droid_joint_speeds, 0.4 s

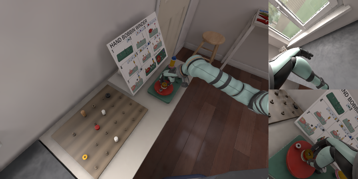R joints -33 25 48 122 63 -83 37, 181 -587 58, 0 -1 -100, 75 -66 0, 14, tips 10 26 103, 20 57 105, 4 48 102. L joints 68 -15 26 106 43 -162 56, 536 158 319, 0 0 -100, -100 0 0, 81, tips 13 10 103, 18 -89 104, 3 -90 105. Torso joints 267. Base. Camera 402 -136 612, -7 -60 -79, -100 8 3

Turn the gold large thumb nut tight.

[0.00, 0.00, 0.00, 0.01, 0.00, 0.00, 0.01, 0.74, -0.033, -0.076, 0.031, 0.004, 0.054, 0.018, 0.003, 0.024, 0.008, 0.00, 0.00, 0.00, 0.00, 0.00, 0.00, 0.00, 0.00, 0.000, 0.000, 0.000, 0.000, 0.000, 0.000, 0.000, 0.000, 0.000, 0.000, 0.000, 0.000, 0.000]
